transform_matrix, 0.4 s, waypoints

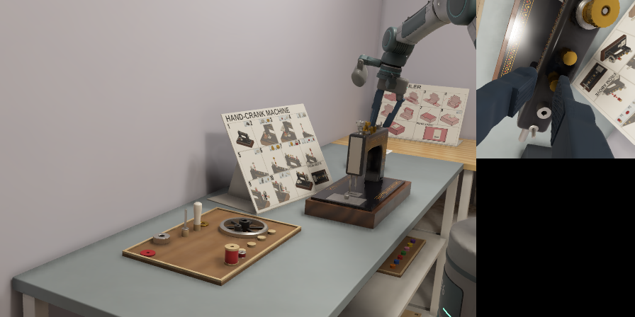R 268 -614 247, 16 -2 -99, 95 -27 16, 23. Base. Camera 498 1157 521, 10 -97 -23, -99 -11 5
matrix: 0.268 0.949 0.163 0.268 0.963 -0.268 -0.025 -0.614 0.020 0.164 -0.986 0.247; gripper: 0.023
base: 0.000 0.000 0.000

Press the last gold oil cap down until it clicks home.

matrix: 0.268 0.950 0.158 0.272 0.963 -0.269 -0.019 -0.608 0.024 0.157 -0.987 0.296; gripper: 0.027
